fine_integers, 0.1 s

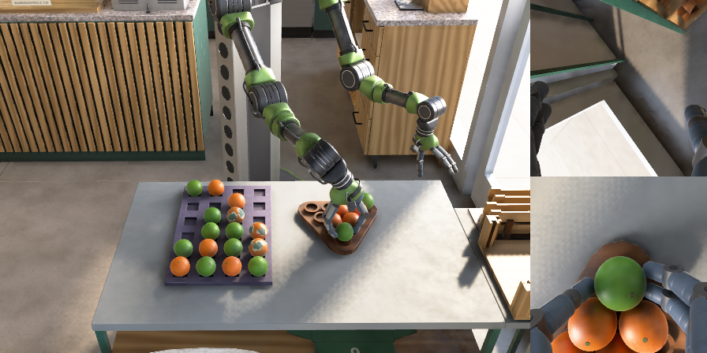R 787 -351 819, 15 -9 -98, -50 -87 0, 44, tips 0 -31 145, 12 31 147, -12 31 147. L 687 221 704, 57 0 -82, -82 0 -57, 126, tips 0 75 145, 12 -74 147, -12 -74 147. Camera 1500 -1181 1781, -64 50 -59, 62 79 -1
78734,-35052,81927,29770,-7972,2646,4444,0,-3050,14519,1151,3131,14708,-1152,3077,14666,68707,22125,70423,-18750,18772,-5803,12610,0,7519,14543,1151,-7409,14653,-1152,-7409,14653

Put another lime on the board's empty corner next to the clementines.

78718,-35009,81706,29772,-7969,2631,2951,0,-2376,14378,1151,2534,14608,-1152,2490,14566,68683,22112,70438,-18747,18771,-5798,12610,0,7519,14543,1152,-7410,14652,-1152,-7410,14652
